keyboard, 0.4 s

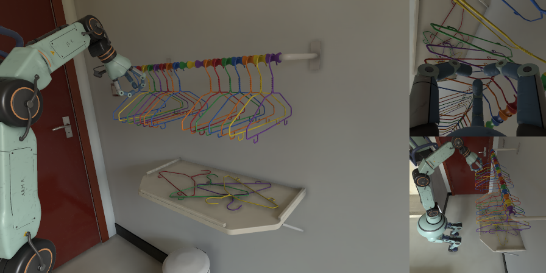R -258 67 948, 38 78 50, 55 -62 56, 22, tips 0 -18 133, 17 9 133, -16 9 132. Base. Camera 490, -2 27 96, 100 7 0

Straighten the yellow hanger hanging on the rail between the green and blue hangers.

B 0 32 0.0
